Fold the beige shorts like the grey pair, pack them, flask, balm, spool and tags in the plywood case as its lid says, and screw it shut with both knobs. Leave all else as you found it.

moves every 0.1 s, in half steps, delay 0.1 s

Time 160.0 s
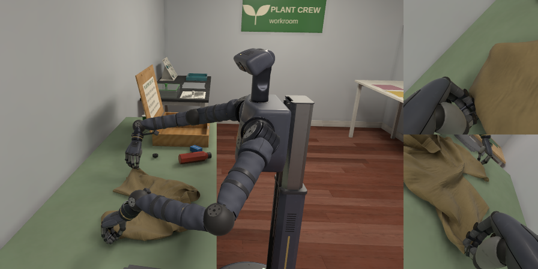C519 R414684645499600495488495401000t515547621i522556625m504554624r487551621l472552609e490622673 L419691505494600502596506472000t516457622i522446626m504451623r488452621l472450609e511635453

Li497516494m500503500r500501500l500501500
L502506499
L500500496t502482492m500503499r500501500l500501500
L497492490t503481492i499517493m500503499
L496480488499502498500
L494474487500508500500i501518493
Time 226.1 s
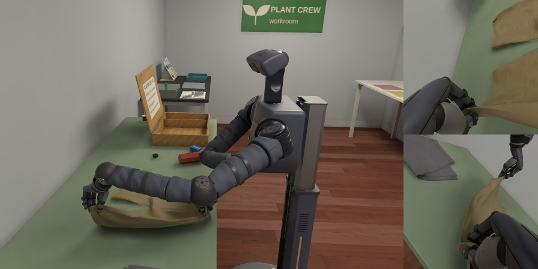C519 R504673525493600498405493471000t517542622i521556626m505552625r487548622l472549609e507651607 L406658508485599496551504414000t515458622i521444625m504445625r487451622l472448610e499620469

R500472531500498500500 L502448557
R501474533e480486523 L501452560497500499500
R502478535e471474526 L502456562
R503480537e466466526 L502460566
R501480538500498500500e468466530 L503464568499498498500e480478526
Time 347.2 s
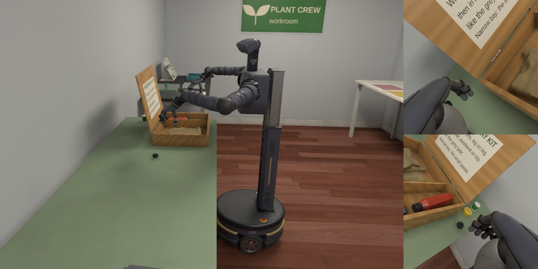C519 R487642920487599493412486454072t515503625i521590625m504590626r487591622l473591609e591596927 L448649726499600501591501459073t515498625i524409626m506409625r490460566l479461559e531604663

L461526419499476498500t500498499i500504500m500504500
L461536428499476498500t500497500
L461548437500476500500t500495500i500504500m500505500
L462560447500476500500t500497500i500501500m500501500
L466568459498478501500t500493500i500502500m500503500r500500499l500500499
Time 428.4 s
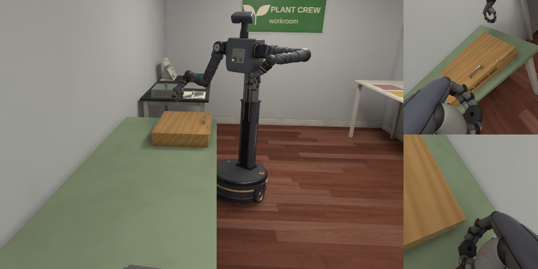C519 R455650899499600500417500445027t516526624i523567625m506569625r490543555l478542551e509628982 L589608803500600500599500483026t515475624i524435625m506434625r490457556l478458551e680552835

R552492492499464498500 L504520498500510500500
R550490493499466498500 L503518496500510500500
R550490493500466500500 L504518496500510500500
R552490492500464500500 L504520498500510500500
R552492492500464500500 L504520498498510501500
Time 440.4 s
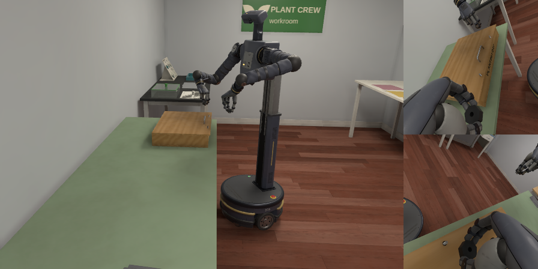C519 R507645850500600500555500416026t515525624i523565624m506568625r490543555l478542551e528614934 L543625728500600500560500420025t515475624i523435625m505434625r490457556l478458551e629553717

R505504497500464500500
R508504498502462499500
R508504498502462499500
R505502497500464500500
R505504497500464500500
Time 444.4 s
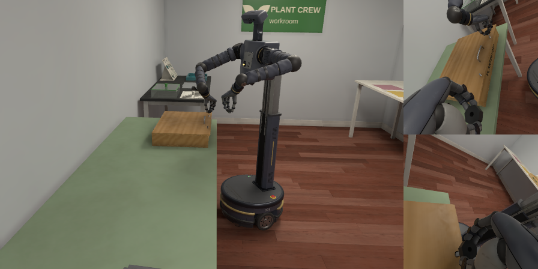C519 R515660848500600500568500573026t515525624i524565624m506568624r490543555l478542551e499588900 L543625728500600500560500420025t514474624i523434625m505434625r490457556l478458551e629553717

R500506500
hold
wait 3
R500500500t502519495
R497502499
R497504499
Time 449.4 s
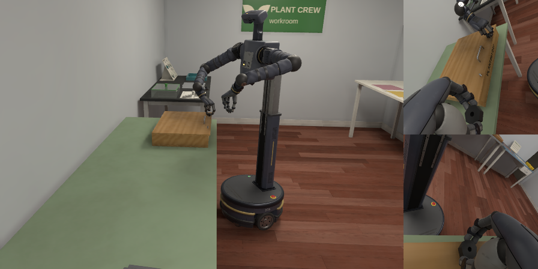C519 R516665847500600500576500435026t515525624i524565624m507568624r490543555l478542551e509593934 L543625728500600500560500420026t515475624i523434625m507434625r490457556l478458551e629553717

R500502500500556500500
R500502500500556500500
R500502500498556501500
R500502500498546501500
R500502500500532500500
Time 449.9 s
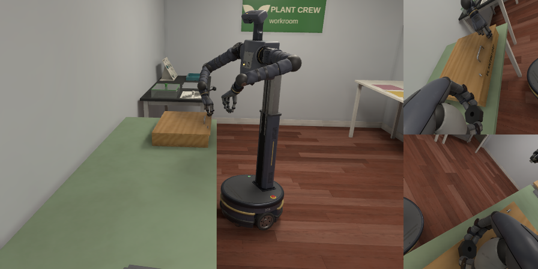C519 R516665847500600500537500407026t516525624i524565624m506568624r490543555l478542551e514593943 L543625728500600500560500420026t515475624i523434625m507434625r490457556l478458551e629553717

R500502500500516500500e502498508
R500502500500506500500
hold
hold
R500502500500510500500
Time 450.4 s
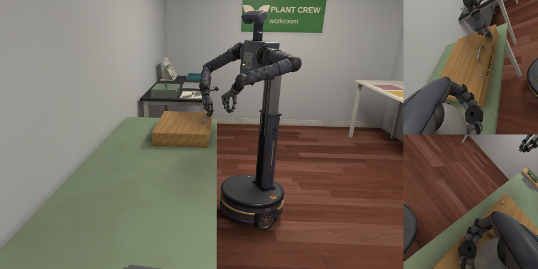C519 R516665847500600500529500404026t516525624i524565624m506567624r490543555l478542551e514592944 L543624728500600500560500420026t515475624i523434625m507434625r490457556l478458551e629553717

R500502500500524500500
R500502500500538500500
R502502499500548500500
R502502499500554500500
R502502499500556500500
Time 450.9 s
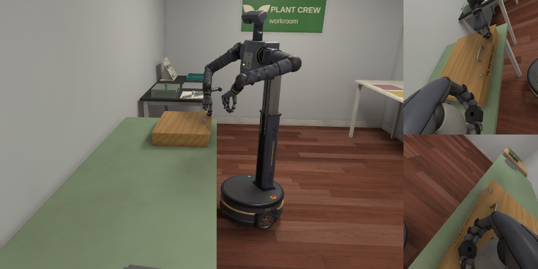C519 R516665847501600500494500400026t515525624i524565624m506567624r490543555l478542551e520597948 L543625728500600500560500420026t515475624i523434625m507434625r490457556l478458551e629553717

R502502499501556502500
R500502500501554502500
R500502500500556500500
R500502500500556500500
R500502500501556502500
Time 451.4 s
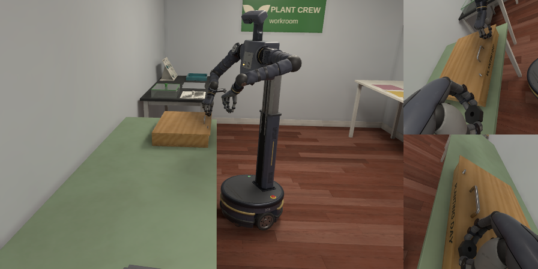C519 R515665847501600500446500416026t515525624i524565624m506567624r490543555l478542551e532608948 L543625728500600500560500420026t515475624i523434625m507434625r490457556l478458551e629553717

R500502500501556502500
R500502500500556500500
R500502500500556500500
R500502500501556502500e537542459
R500502500503554501500
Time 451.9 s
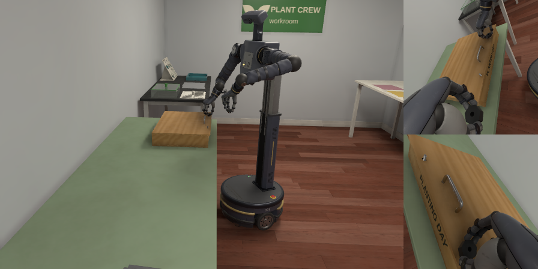C519 R515665847500600499412499453026t515525624i524565624m506567624r490543555l478542551e544620940 L543625728500600500560500420026t515475624i523434625m507434625r490457556l478458551e629553717

R500502500502554499500
R500502500502556499500
R500502500502556499500
R500502500500556500500
R500502500501556502500e530524440
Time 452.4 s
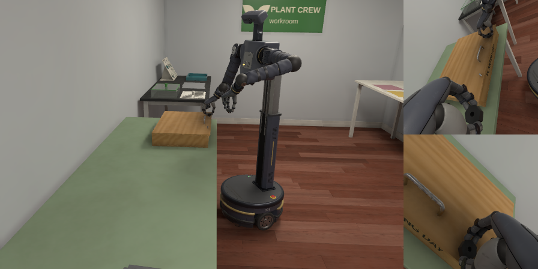C519 R515665847500600499400500502026t515525624i524565624m506567624r490543555l478542551e554629926 L543625728500600500560500420026t515475624i523434625m507434625r490457556l478458551e629553717

R500502500503556501500
R500502500502554499500
R500502500502552499500
R500502500502544499500
R500502500500532500500
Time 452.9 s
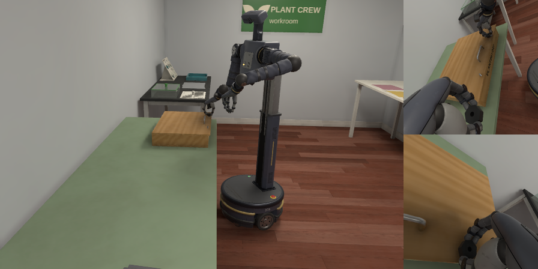C519 R515665847500600500412500548026t516525624i524565624m506567624r490543555l478542551e560634910 L543625728500600500560500420026t515475624i523434625m507434625r490457556l478458551e629553717

R500502500500516500500
hold
Lt500479494i500507498
hold
Rt501515497i499495499m500492498
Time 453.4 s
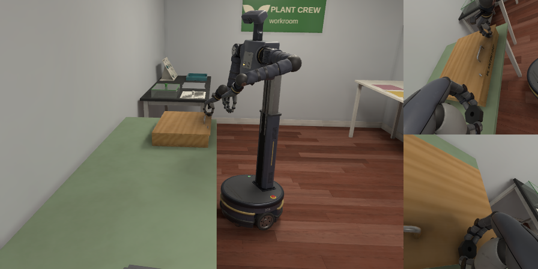C519 R515665847500600500416500554026t516525624i524565624m506567624r490543555l478542551e561634908 L543625728500600500560500420026t515475624i524435625m507434625r490457556l478458551e629553717

Rt500505499i500498499m500497499
Rt500499500i500501500m500501500
Rt500498500i500502500m500502500
Rt500497500i500503500m500503500
R502502499t500496500i500504500m500504500
R502500499500500500500t500490500i500511501m500511501r500499504l500498503
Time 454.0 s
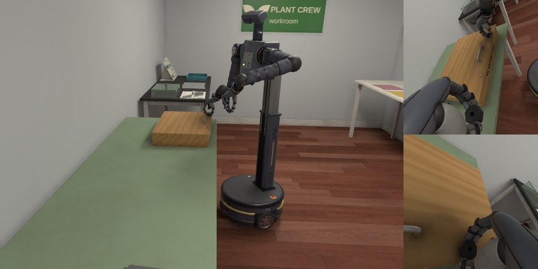C519 R515665847500600500416500554033t515522624i524569624m507571624r490543555l478542551e561634908 L543625728500600500560500420025t515475624i524435625m507434625r490457556l478458551e629553717

R500500500i500511501m500509501
Rt500494500r500498507l501498506
Rr500499503l501499503 Lt502479493m499512495
hold
Ri500501500r500500502l500500502
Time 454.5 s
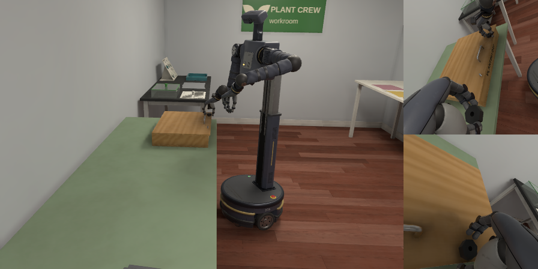C519 R515666847500600500416500554052t515513624i524580625m507580625r490541562l478539556e561634908 L543625728500600500560500420025t515474624i524434625m507434625r490457556l478458551e629553717

R500498500500498500500
R500498500500484500500e488496520
R500498500500466500500r500500502l501500502
R501498502500444500500r500500502
R501498502500428500500
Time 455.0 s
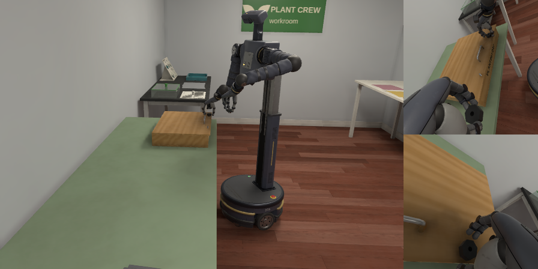C519 R515665846500600500405500532052t515513624i524580625m507580625r490541565l479539559e558632916 L543625728500600500560500420025t516474624i524434625m506433625r490457556l478458551e629553717

R501500502500420500500r500500501e454470586
R502500499500420500500
R502500499499420498500
R502500499499420498500e443444578
R501500502497420499500
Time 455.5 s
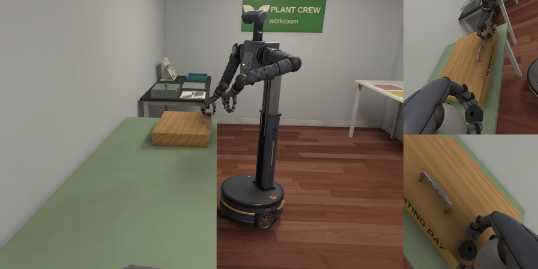C519 R515665846500600501408500460052t515513624i524580625m507580625r490541566l479539559e545622937 L543624728500600500560500420025t516474624i524434625m506433625r490457556l478458551e629553717

R501500502497420499500
R501500502500418500500
R501500502500418500500
R500500500499420498500
R498498501499420498500
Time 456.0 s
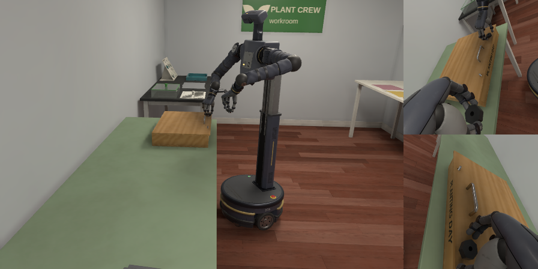C519 R516665847500600501461500408052t515513624i524580625m507580625r490541566l479539559e529605948 L543625728500600500560500420025t516474624i524434625m506433625r490457556l478458551e629553717

R498498501499420498500
R499500503499420498500
R498500501499420498500
R496500502500420500500
R497500499500420500500
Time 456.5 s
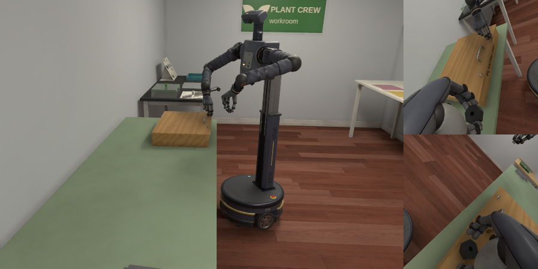C519 R516665847499600500533501406052t515513624i524580625m507580625r490541566l479539559e513591943 L543625728500600500560500420025t516474624i524434625m506433625r490457556l478458551e629553717

R500500500499418498500
R500498500499418498500
R500498500500418500500
R500500500500420500500
R500500500500420500500
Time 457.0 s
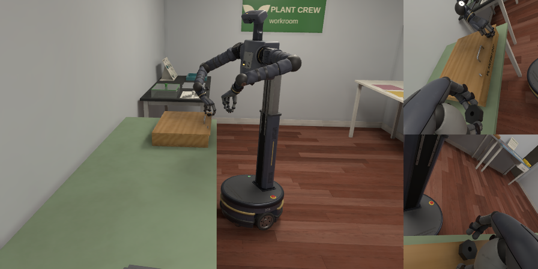C519 R516665848500600500588500453052t515513624i524580625m507580625r490541566l479539559e506591929 L543625728500600500560500420025t516474624i524434625m506433625r490457556l478458551e629553717

R498500501500420500500
R498500501500418500500e478492426
R498500501501420502500
R497498499501420502500
R500500500502420499500 Lt501480495i498508498
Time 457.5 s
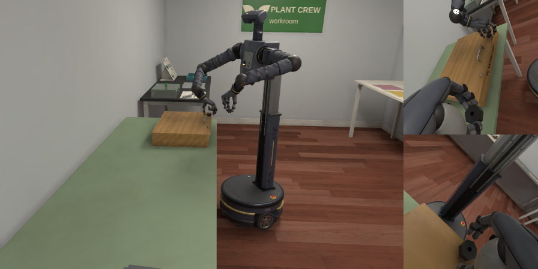C519 R515665848500600499597500526052t515513624i524580625m507580625r490541566l479539559e501590910 L543625728500600500560500420025t516474624i524434625m506433625r490457556l478458551e629553717

R498500501500422500500
R498500501501436502500e493486454
R500500500501454502500
R500500500500476500500
hold
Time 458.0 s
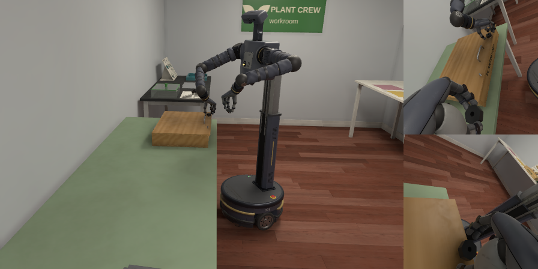C519 R515665848500600500571500570052t515513624i524580625m507580625r490541566l479539559e499588899 L543625728500600500560500420025t516475624i524434625m506434625r490457556l478458551e629553717

R500500500
Rt500504500i500496500m500496500
Rt500512500i500488500m500488500
Rt500512500i500488500m500488500
Rt500511500i500488500m500488500
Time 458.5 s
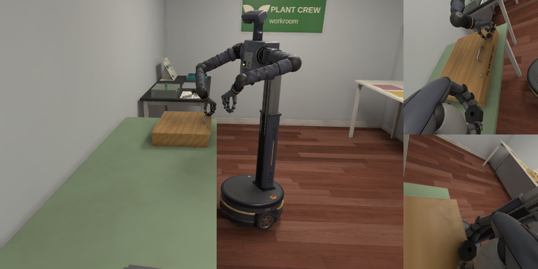C519 R515665848500600500571500570034t515522625i524571625m507571626r490541566l479539559e499588899 L543625728500600500560500420025t516475624i524434625m506434625r490457556l478458551e629553717

Rt500510500i500495500m500494500
Rt500498500i500495500m500500499
Rt500504498i499498499m500496498
Rt501513496i499494498m499492497r500500498l500500498
Rt501522494i499492497m499489496r500500497
Rt502522494i499491497m499489496l501500497
Rr500500497
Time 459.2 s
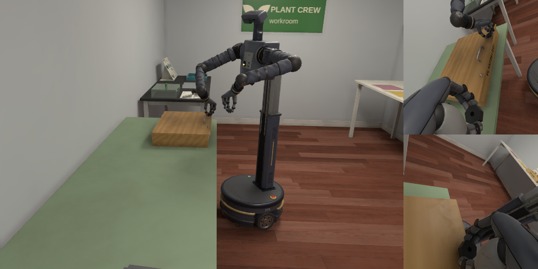C519 R515665848500600500572500570026t515525624i524565625m506567625r490541563l479539558e499588899 L543625728500600500560500420025t516475624i524434625m506434625r490457556l478458551e629553717

Rt501515497i499494499m500492498r500500497l501501498 Lt500479494
Rl500500498
Rr500500497l500500498
Rl500500498
hold
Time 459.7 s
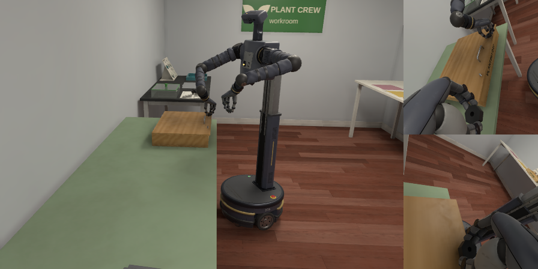C519 R515665848500600500572500570026t515525625i524565625m506567626r490540559l479540554e499588899 L543625728500600500560500420025t515475624i524434625m506434625r490457556l478458551e629553717

Rt500515496r500501498l500501498
hold
R503500501
Rr500501498l500501499
hold
Rt500518495i499493498m500491497l500501499
Rt500517496m500492497r499501499
R501500502500506500500t501520494i499492497m500490496
R501500502500516500500t501522493i499491497
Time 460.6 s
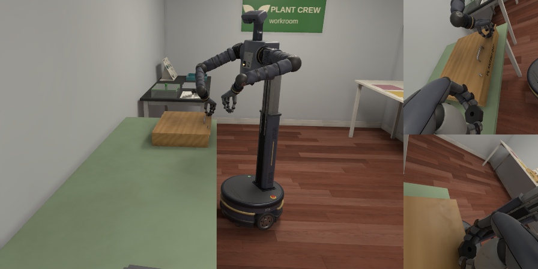C519 R515665848500600500573500569026t515524624i524565625m506567626r490542556l478542551e499588900 L543625728500600500560500420025t515475624i524434625m506434625r490457556l478458551e629553717

R503500501500530500500t501519495i499493498m500491497r500501500
R503500501500544500500t501515496i499495498m500493497
R503500501500552500500t501516496i498494498m500492497
R503500501500556500500t502519495i498493498m500491497
R503500501500556500500m499490497e504502543
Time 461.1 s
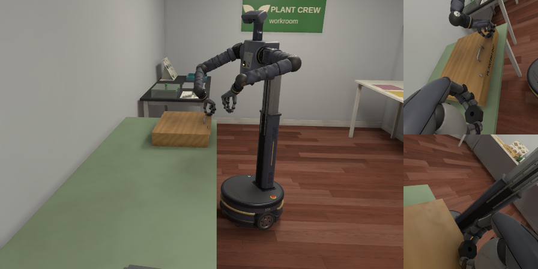C519 R515665848500600500594500535026t514525624i523564625m507567625r490543556l478542551e501591908 L543625728500600500560500420025t515475624i524434625m506434625r490457556l478458551e629553717

R503500501500554500500t503522494i499491498m499489496
R503500501500554500500
R503500501499554498500
R502500499499554498500
R502500499500556500500
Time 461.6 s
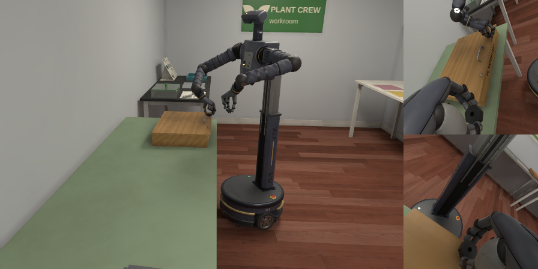C519 R515665848501600500599499485026t514525624i524564625m506567625r490543556l478542551e503592920 L543625728500600500560500420025t515475624i524434625m506434625r490457556l478458551e629553717

R502500499498556501500e512498550
R502500499498554501500t503519495i499493498m500491497
R502500499500554500500t503515496i499495498m500493497
R502500499500554500500
R502500499500554500500t504517496i499494498m500492497
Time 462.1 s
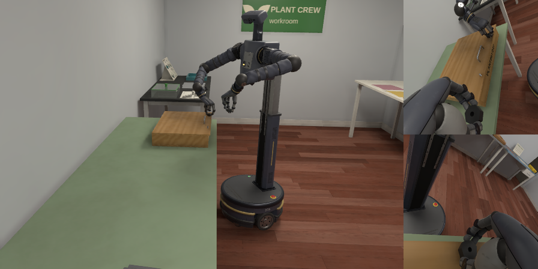C519 R516665847500600500579500438026t514524624i524564625m506567625r490543556l478542551e507591932 L543625728500600500560500420025t515475624i524434625m506434625r490457556l478458551e629553717

R502500499500554500500t504519495i498493498m500491497
R503500501500554500500t504520495
R501500502498554501500t504522494i498491498m499489497
R501500502500556500500e516494532
R502502499500556500500m499489496
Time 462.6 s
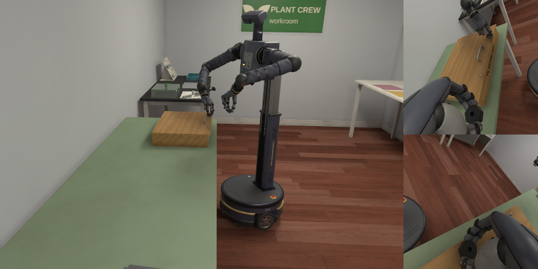C519 R516665847500600500539500408026t515525624i523565625m506567626r490543556l478542551e512591942 L543625728500600500560500420025t515475624i524434625m506434625r490457556l478458551e629553717

R502502499500554500500i499490497
R503502501500554500500
R502502499500554500500
R502500499500556500500
R502500499500556500500
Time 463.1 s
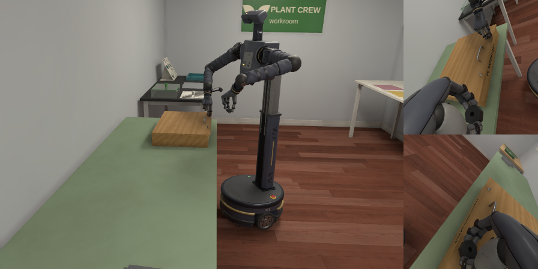C519 R516665847500600499489499401025t514525624i524564625m506567626r490543556l478542551e520596948 L543625728500600500560500420025t515475624i524434625m506434625r490457556l478458551e629553717

R502502499503556501500
R500502500503556501500
R500500500500556500500
R500500500500556500500
R500502500501556502500
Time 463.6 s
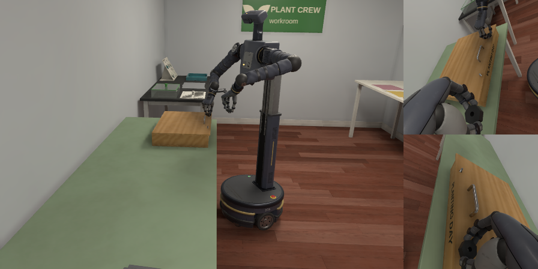C519 R515665847501600499442500419025t514525624i524564625m506567626r490543556l478542551e532608948 L543625728500600500560500420025t515475624i524434625m506434625r490457556l478458551e629553717

R500500500503556501500
R501500502502556499500e535544467
R500502500502556499500
R500502500503556501500
R501500502503556501500
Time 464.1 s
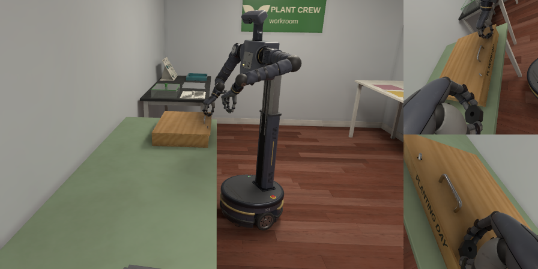C519 R515665846500600499410500457025t515525624i524565625m506567626r490543556l478542551e543620939 L543625728500600500560500420025t515475624i524434625m506434625r490457556l478458551e629553717

R501500502502556499500
R500502500502556499500
R501502502503554501500e529530443
R501500502503554501500
R500502500502556499500
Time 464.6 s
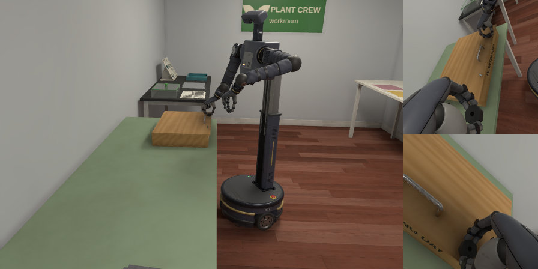C519 R515665847499600499400499506025t515525624i524565625m506567625r490543556l478542551e552629925 L543624728500600500560500420025t515475624i524434625m506434625r490457556l478458551e629553717

R500502500502556499500
R501500502502556499500
R501500502502550499500e518512446
R501502502502538499500
R501502502502522499500
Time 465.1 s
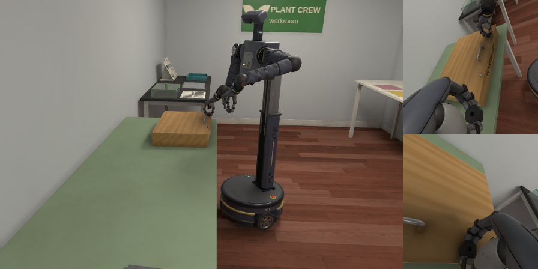C519 R515665847500600500414500551025t515525624i524565625m506567625r490543556l478542551e558633911 L543625728500600500560500420025t515475624i524434625m506434625r490457556l478458551e629553717

R503500501500510500500t503519495m500490497
Rt503521494m500489496
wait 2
Rt501510497i499495498m500494498
Rt500499500i500499500m500499500
Rt500498500i500501500m500501500
Rt500497500i500503500m500503500
Rt500497500i500504500m500504500
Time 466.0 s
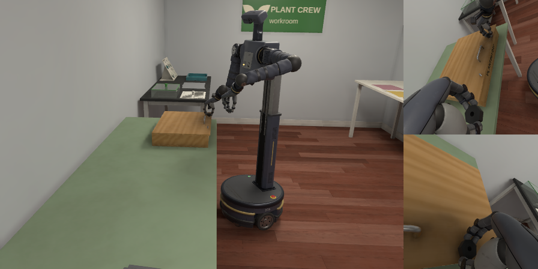C519 R515665847500600500416500554030t516523624i524567625m506569626r490543556l478542551e559633909 L543625728500600500560500420025t515475624i524434625m506434625r490457556l478458551e629553717

Rt500493500i500509500m500508500r500499502l500499501
Rt500491500i500512500m500511499r500497503l500500503
R498500501m500508499r500499505l500499503
Rr500499503l501498506
Rm500501500r500501505
